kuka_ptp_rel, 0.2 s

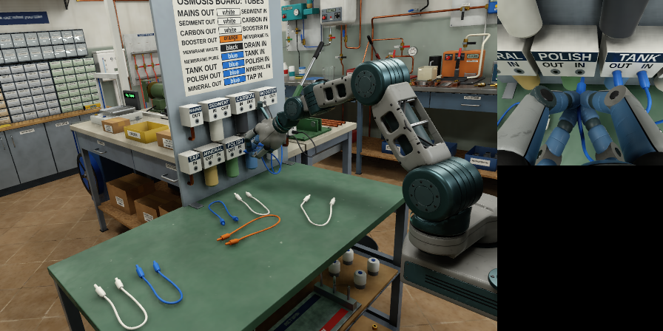R joints -80 95 32 84 -13 14 128, 723 75 162, 78 2 -62, -42 -72 -56, 1, tips 0 -11 157, 12 0 157, 0 9 160, -12 0 159. Torso joints 579. Base. Camera -134 903 538, 69 -64 -34, -70 -71 -8

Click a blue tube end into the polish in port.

PTP_REL {A1 -0.62, A2 2.73, A3 0.88, A4 1.79, A5 -4.16, A6 -5.37, A7 -2.77}
GRIP(0.0)
